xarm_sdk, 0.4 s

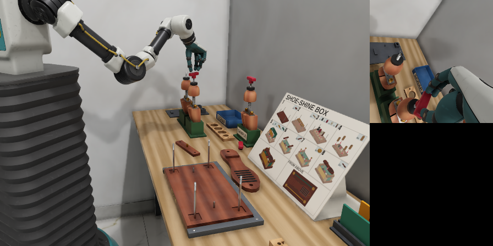R 575 -387 321, -1 -1 -100, 99 -11 -1, 29, tips 15 25 125, 23 68 125, 6 69 125, -10 40 66, -21 39 59. Base. Camera -636 -1089 536, 80 50 -33, 53 -85 -1
arm.set_servo_cartesian([575.3, -386.6, 320.5, -179.5, 0.7, 84.0])
arm.set_gripper_position(258)
arm.move_thumb(15.1, 24.6, 124.6)
arm.move_index(23.2, 68.3, 125.1)
arm.move_middle(6.1, 69.0, 125.1)
arm.move_ring(-9.8, 40.0, 66.0)
arm.move_little(-21.2, 39.2, 59.1)
base.move(0.0, 0.0, 0.0)

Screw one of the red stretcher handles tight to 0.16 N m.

arm.set_servo_cartesian([575.9, -386.5, 321.6, -179.9, 0.2, 132.4])
arm.move_thumb(15.3, 24.6, 124.6)
arm.move_index(23.3, 68.2, 125.2)
arm.move_middle(6.1, 69.8, 125.4)
arm.move_ring(-9.9, 39.9, 65.6)
arm.move_little(-21.0, 39.3, 59.2)
base.move(-0.1, 0.0, 0.0)
